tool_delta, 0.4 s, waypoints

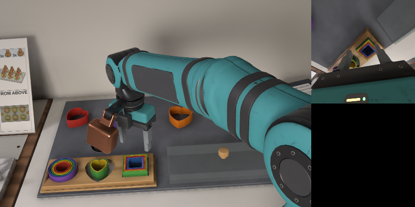R -91 641 755, 0 100 0, 87 0 -50, 67. Camera 734, -3 57 82, 100 6 0

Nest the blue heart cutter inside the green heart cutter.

R619618500499500505500
